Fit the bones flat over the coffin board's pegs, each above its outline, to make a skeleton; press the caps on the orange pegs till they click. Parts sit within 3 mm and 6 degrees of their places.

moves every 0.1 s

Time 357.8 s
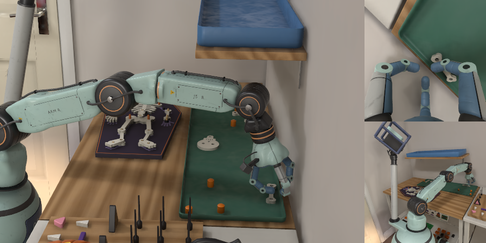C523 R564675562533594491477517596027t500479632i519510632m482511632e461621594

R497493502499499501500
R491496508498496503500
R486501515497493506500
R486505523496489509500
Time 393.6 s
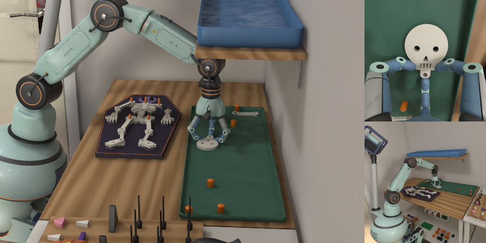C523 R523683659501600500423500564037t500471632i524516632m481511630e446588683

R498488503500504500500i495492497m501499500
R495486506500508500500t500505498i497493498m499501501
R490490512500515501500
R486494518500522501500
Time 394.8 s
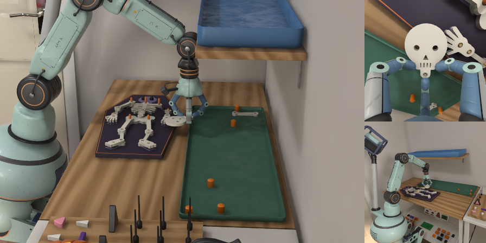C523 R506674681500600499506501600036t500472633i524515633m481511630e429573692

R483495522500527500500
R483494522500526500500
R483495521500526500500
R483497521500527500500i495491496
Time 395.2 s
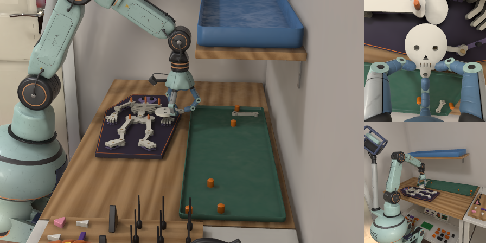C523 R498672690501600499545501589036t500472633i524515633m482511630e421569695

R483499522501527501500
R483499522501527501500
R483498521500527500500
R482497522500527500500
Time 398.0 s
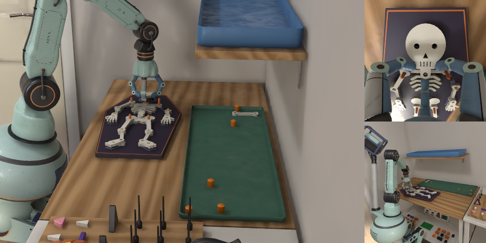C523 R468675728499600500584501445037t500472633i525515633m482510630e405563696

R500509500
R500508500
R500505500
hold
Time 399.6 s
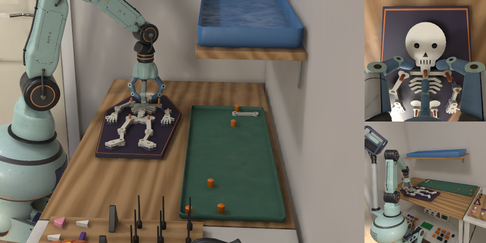C523 R468675728499600500584501445047t500467633i528516633m474515632e405563696

R511484498500496500500t500512500i491495500m503498501
R527488495500491500500t500511500m507496501
R541494492500487500500t500500499i499499498m502499499
R547498490500484499500t500502498i495497497m507496497
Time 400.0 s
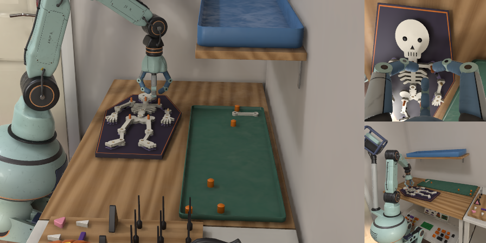C523 R478670726499600500590501456033t500476633i521512633m478513633e409564697

R549503489500483499500t500500499i498499499m501500499
R549508489500483499500t500504499i495497499m504498499
R549512490500483499500t500504499i494497498m504498499
R548512490500484499500t500505499i494496497m506497498
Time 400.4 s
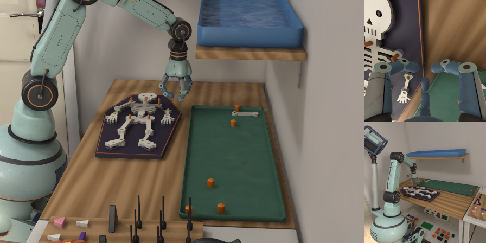C523 R499673722499600500598501480027t500478631i517510631m481511631e425571701

R550509490500484499500t500501502i501501502m500500502
R550504490500483499500t500499501i501500501m500500501
R550501490500483499500t500498502i504502503m498501503
R549500490500483498500m499501501
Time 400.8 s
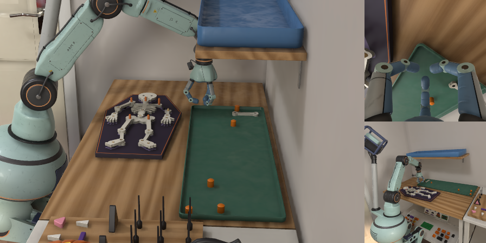C523 R522675718499600501600501506024t500479632i516509631m483510632e442583703

R549500489500483498500
R550500489500483499500m499500500
R548501490499484499500
R546501491499484499500
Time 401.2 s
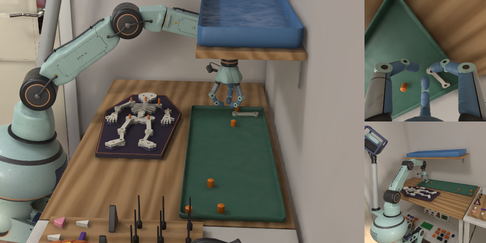C523 R543675713500600500595500531027t500478633i518510633m482511633e458600703

R539502493500487499500
R528505495500491499500
R515505497500495499500
R506503499500498499500
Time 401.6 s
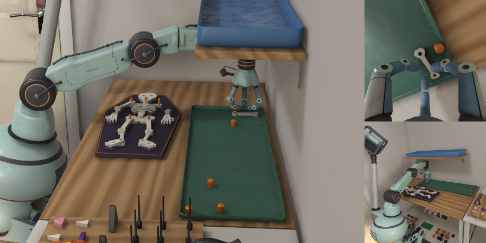C523 R556677710500600500589500545027t500478633i518510633m481511633e470623704

hold
hold
R501506501500500499500
R502512501
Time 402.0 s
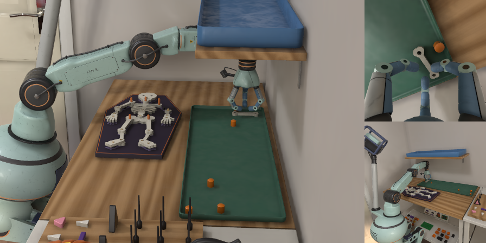C523 R556678711501600500589499545027t500478633i518510633m481511633e469622704

R501513500500500499500
R501512500
R500509500
R500506500
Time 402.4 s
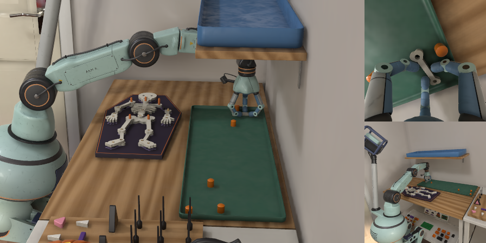C523 R557683711502600500589498545027t500478633i518510633m481511633e469621704

hold
R501502500
Rt500505500i496498500m504498500
hold
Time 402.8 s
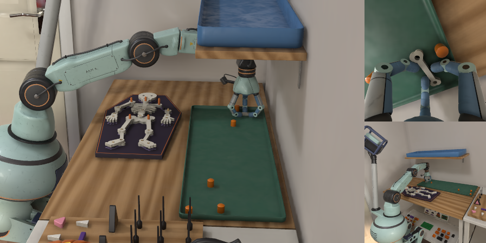C523 R557683711502600500589498545025t500479632i518510633m482510633e469621704

Ri496498500m504498500
Rt500504500i496498500m504498500
Ri500500501m504498500
Rt500498500m504498500
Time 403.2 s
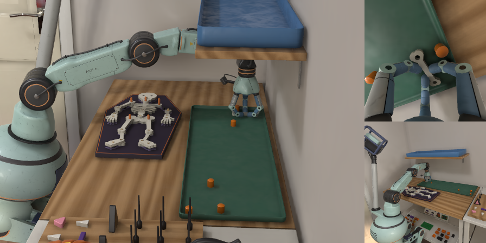C523 R557683711502600500589498545016t500485632i514508633m486508633e469621704

Rm505497500
hold
Rt500502500i498499499m502500499
hold
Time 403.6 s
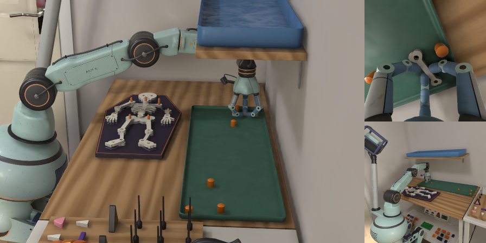C523 R557683711502600500589498545015t500482632i515508633m489505633e469621704

hold
hold
R500497500m501500499
R499492500
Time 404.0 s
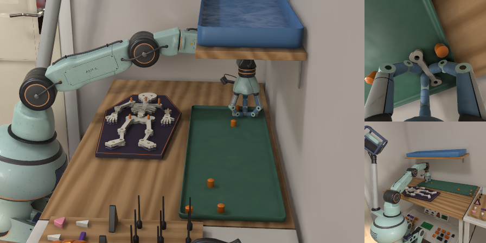C523 R557683711502600500589498545014t500484632i515508633m489506632e469621704

R498484500500501500500
R495480501500503500500t500501499
R483485502500507500500
R470492502500512500500
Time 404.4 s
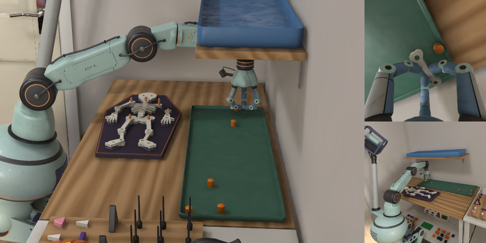C523 R554677711502600500591498541014t500484632i515508633m488506632e466613703

R461495502500516500500
R454497503500519500500
R448499504500521501500
R445500504500522501500
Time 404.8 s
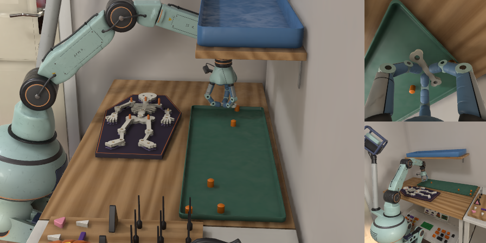C523 R534675712503600500599497513014t500485632i515508633m488506632e449589702

R447501503500521501500
R446500504500521501500
R446498504501522501500
R447493503501521501500
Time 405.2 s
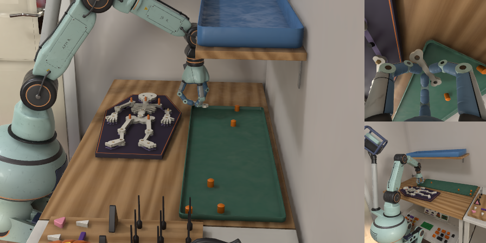C523 R510675714503600499598497480014t500485632i515508633m488506632e431575700

R449490503500520502500
R450489504500520502500
R456492503500518501500
R467498502500514501500
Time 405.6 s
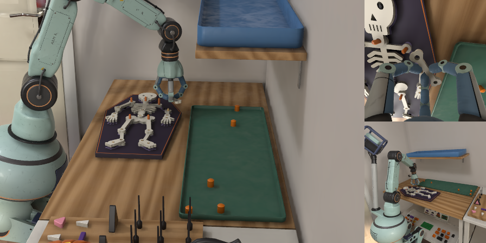C523 R489671715502600499588497453014t500485632i515508633m488506632e413566698

R480503501500508501500
R492502501500503501500
R499500501500501501500
hold
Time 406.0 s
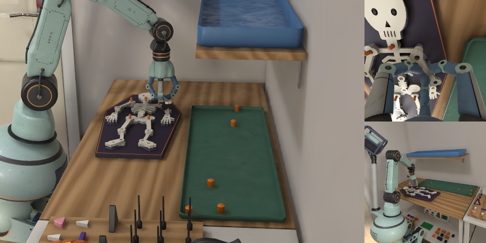C523 R483671715502600499584498446014t500485632i515508633m488506632e410565697

hold
R500501500502498499500
R500501500503498499500
R500502499502499499500
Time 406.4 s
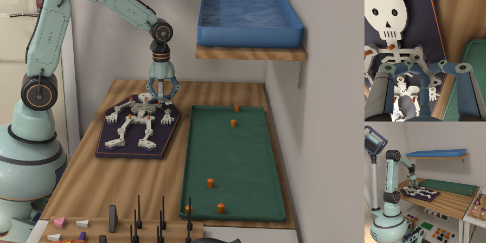C523 R483672715502600501585499447014t500485632i515508633m488506632e410565697

R500504500
R500506500
R500508500
R500509500
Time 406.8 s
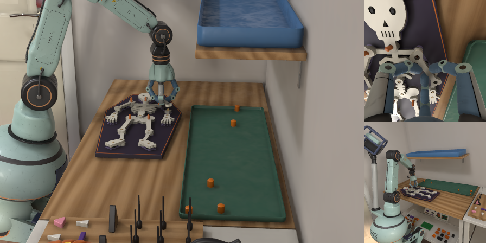C523 R483674715503600502585499448014t500485632i515508633m488506632e411565697

R500509500
R500508500
R500508500
R500505500
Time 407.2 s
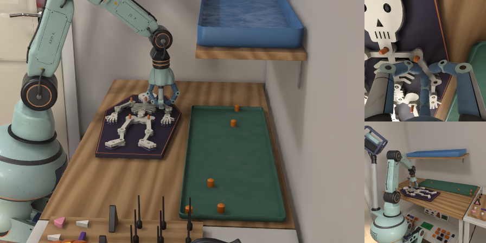C523 R483678715503600502585499448014t500485632i515508633m488506632e413566697

hold
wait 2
Rt500499500i499500499m499502500
Rt500497500i501501499m496503500
Rt500495501i503502500m494505501
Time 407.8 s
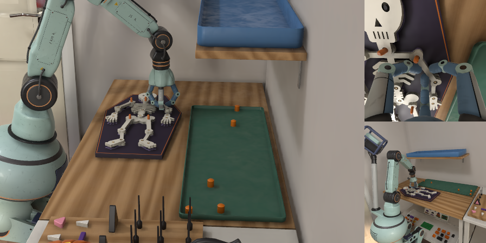C523 R483678715503600502585499448016t500483632i515509632m487507632e413566697

Ri503502500m494504500
Rm497502500
Rt500499500
hold
hold
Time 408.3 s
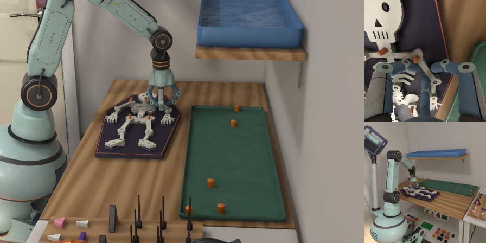C523 R483678715503600502585499448025t500479633i518511633m482510632e413566697

R500496500
R500491500
R500486500
R503485498t500499500i501500500m499501500
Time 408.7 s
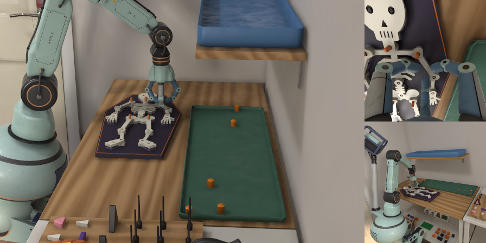C523 R483674715503600502585499448025t500479633i518511633m482510632e411565697

R515491493500499501500
R529498486500498501500t500499500
R540504482499498500500
R543507480499498500500
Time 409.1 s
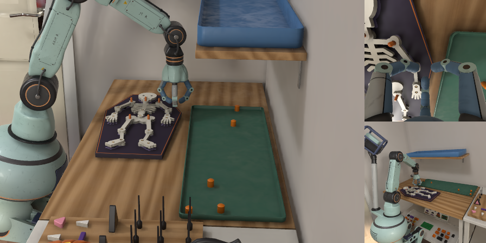C523 R497673709502600501587499450027t500478633i519511633m481511632e419568698

R544507479500497500500
R545505478500497500500
R545502479499498500500
R546501479499498500500
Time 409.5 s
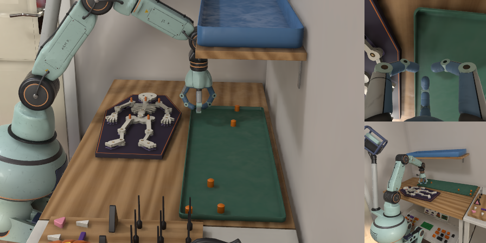C523 R517675700500600501588500453027t500478633i519511633m481511632e435577697

R546501479499497500500
R545501479
R542500480499498499500
R539500481499498499500
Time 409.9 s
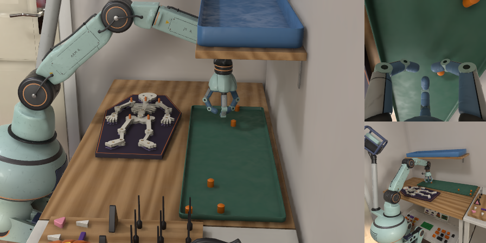C523 R536675691500600500590500456027t500478633i519511633m481511632e450591694

R530500486500498500500
R521500491
R510500496
hold
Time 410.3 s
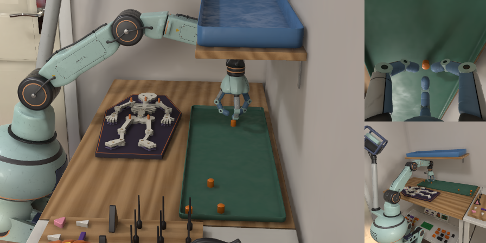C523 R544675687499600500591501458027t500478633i519511633m481511632e458601693

R500500500
hold
R500501500
R500505500499499499500
R501510499
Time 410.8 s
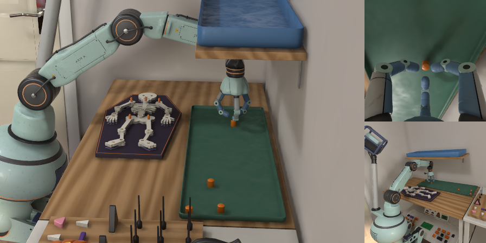C523 R544676687500600500591499458027t500478633i519511633m481511632e458600693

R501512500
R501512500
R500509500
R500506500
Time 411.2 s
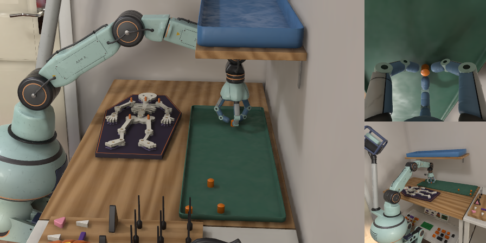C523 R544681687500600499591500458027t500478633i519511633m481511632e459601693

hold
hold
Rt500505500i496498500m504497500
hold
Rt500505500i496498500
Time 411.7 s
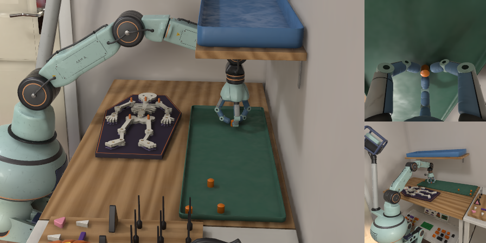C523 R544681687500600500591499458021t500482633i517509633m484509632e459602693

Rt500504500i496498500m504498500
Rt500504500i496498500m504498500
Rt500504500i496497500m504498500
Rt500500499i498499498m502499498
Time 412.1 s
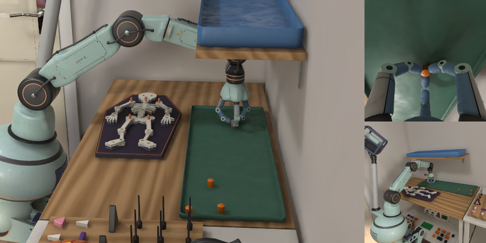C523 R544681687500600499591499458015t500485633i514508633m486508633e459602693

Rt500502497i494497496m505497496
Rt500505495i491495493m508495493
Rt500506496m508495494
hold
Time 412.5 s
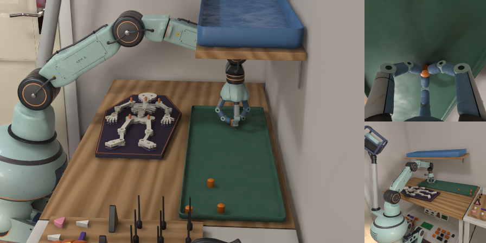C523 R544681687500600500591499458013t500485632i512507632m487507631e459602693

hold
R500496500
R499491500i493496495
R494488503
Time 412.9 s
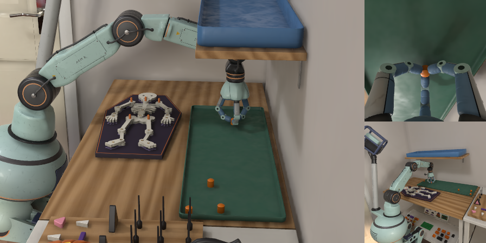C523 R544679687501600499591499458013t500485632i512507632m487507631e459601693

R488489507
R475493514
R464497521
R457499525
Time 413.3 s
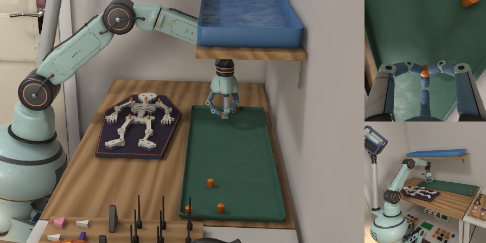C523 R534676693501600499591499458013t500485632i512507632m487507631e450590695

R456500525
R455498526500499501500
R454496526
R455494526
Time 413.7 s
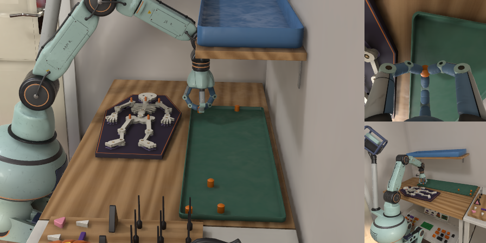C523 R514676704501600499591499459013t500485632i512507632m487507631e435577698

R456492526501499501500
R456488526
R457486525
R459487523
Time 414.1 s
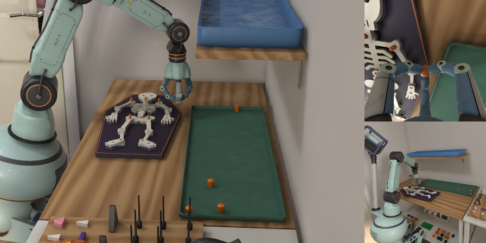C523 R494671715501600500592499460013t500485632i512507632m487507631e419568699

R462489522
R471495517
R481500512
R490502506
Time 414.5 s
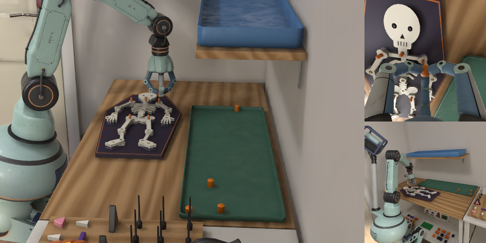C523 R481669723501600500592499460013t500485632i512507632m487507631e409564697

hold
hold
hold
R501501501500499500500
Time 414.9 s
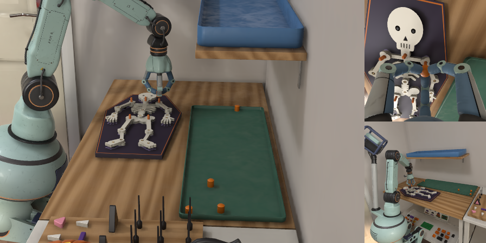C523 R480669723500600500592500460013t500485632i512507632m487507631e409564697

R501502501501499499500
R501502501
R500503500
R500505500
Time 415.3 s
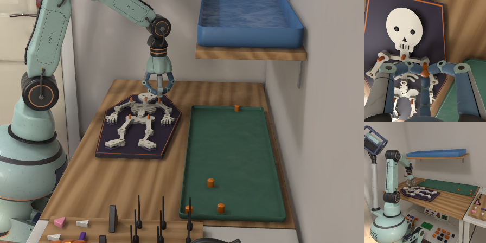C523 R480670724501600501592499461013t500485632i512507632m487507631e409564697

R500507500
R500507500
R500507500
hold
